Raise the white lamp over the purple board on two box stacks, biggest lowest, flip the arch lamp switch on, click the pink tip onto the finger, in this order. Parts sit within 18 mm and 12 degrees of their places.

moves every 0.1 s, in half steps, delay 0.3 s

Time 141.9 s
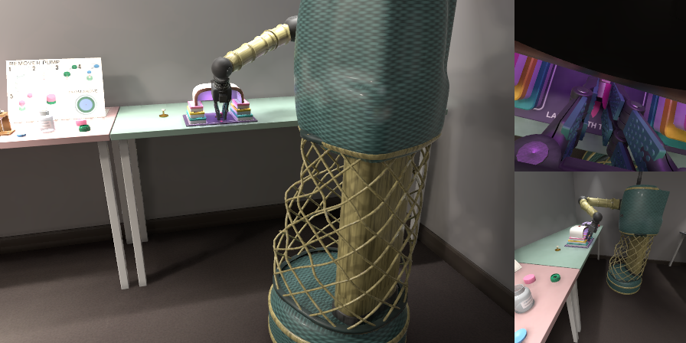C521 R457600687490591540597500524016e543514747

R498496500
hold
hold
R498500500
hold
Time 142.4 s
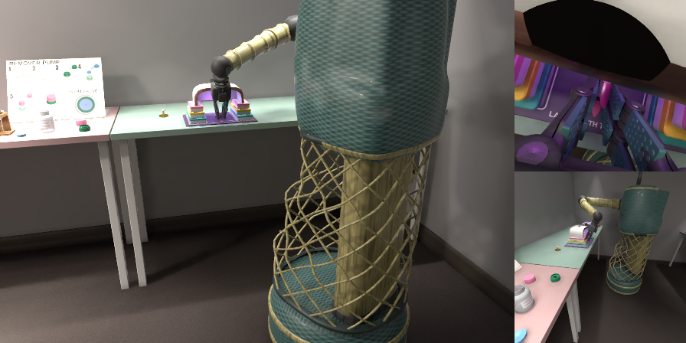C521 R456598687490591540597500524016e543513746

hold
hold
R498498500
R498496500
R498494500
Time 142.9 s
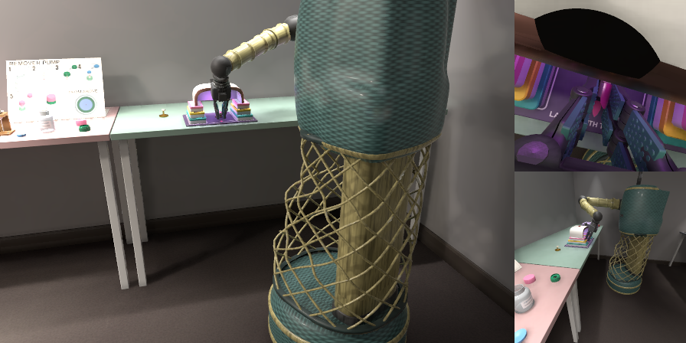C521 R456598687491591540597500524016e543513746

hold
R498496500
hold
hold
hold
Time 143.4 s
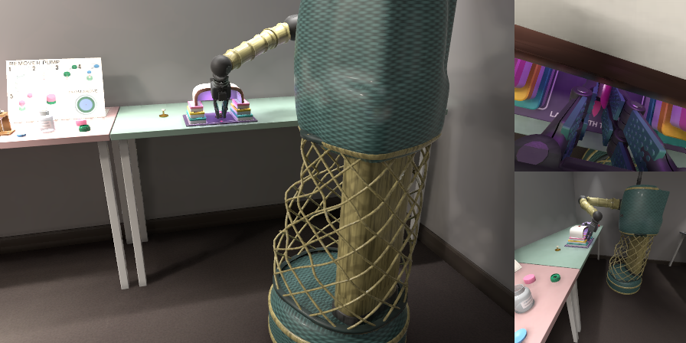C521 R456598687491591540597500524016e543512746

hold
R499498498
hold
R500496498
hold
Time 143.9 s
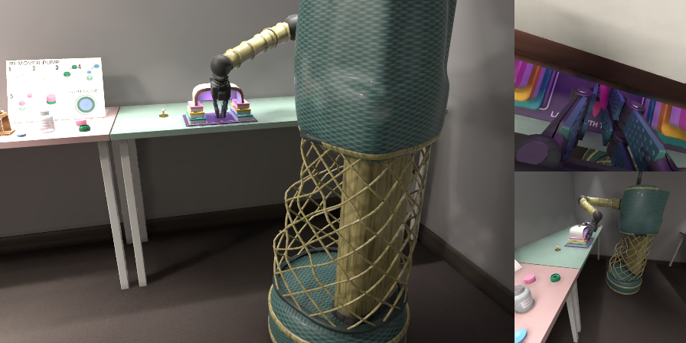C521 R456597687490591540597500524016e543512746

R500500500
hold
hold
hold
hold
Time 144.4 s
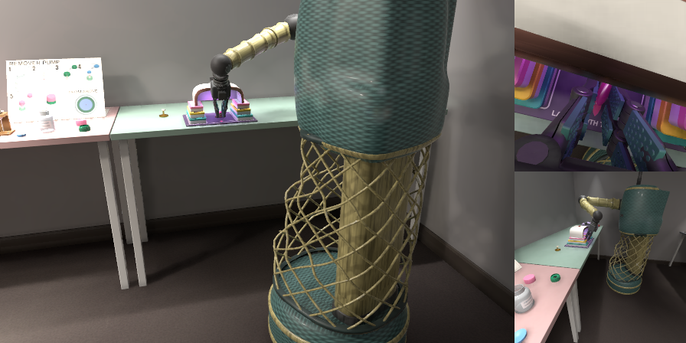C521 R456597687490591540597500524016e543512746

hold
hold
hold
hold
hold
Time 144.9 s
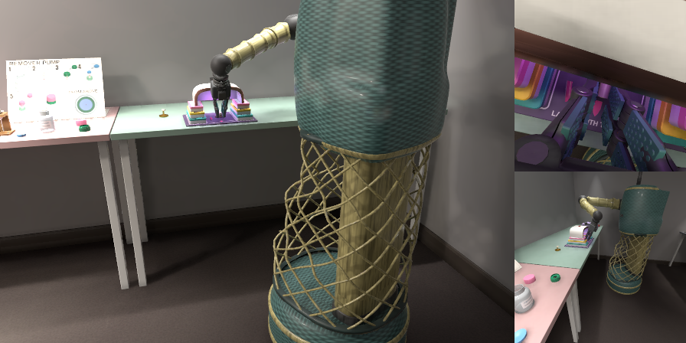C521 R456597687490591540597500524016e543512746

hold
hold
hold
hold
hold
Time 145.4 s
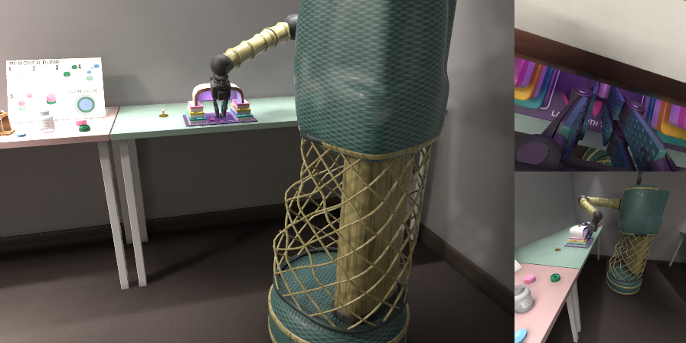C521 R456597687490591540597500524016e543512746

hold
hold
hold
hold
hold
